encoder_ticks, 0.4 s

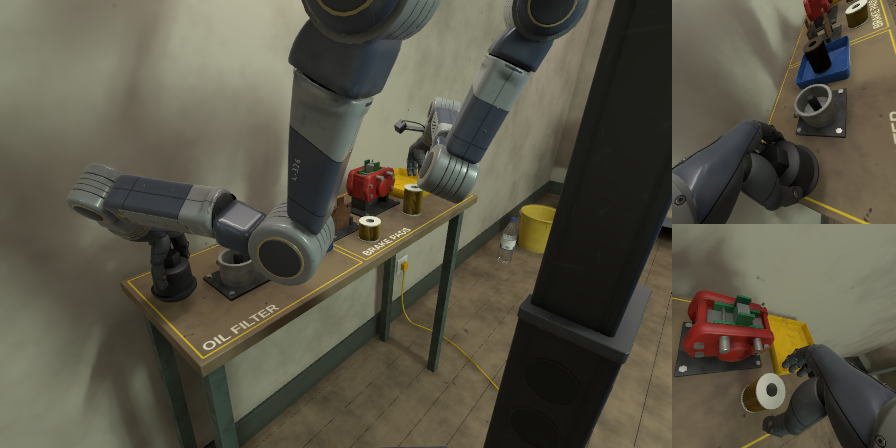R joints -31 22 84 97 -11 -64 -19, 422 -444 120, 0 0 -100, 78 -63 0, 76, tips 15 1 124, 21 92 125, 4 93 126, -13 93 122, -28 94 107. L joints 15 24 14 69 31 -84 -79, 508 277 83, 0 0 -100, -64 76 0, 64, tips 15 -10 124, 21 -88 126, 4 -89 125, -12 -82 121, -27 -84 109. Torso joints 763. Base. Camera -158 505 496, 62 -65 -44, -72 -69 0
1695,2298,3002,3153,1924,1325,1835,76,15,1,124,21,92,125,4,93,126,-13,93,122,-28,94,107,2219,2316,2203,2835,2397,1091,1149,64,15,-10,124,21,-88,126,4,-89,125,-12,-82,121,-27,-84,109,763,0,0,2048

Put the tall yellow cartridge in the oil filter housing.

1689,2293,3005,3146,1925,1336,1840,76,15,1,124,21,92,126,4,93,126,-13,93,122,-28,95,107,2219,2316,2202,2835,2397,1091,1150,49,16,-43,118,20,-70,124,5,-78,124,-12,-78,122,-27,-84,109,763,0,0,2048
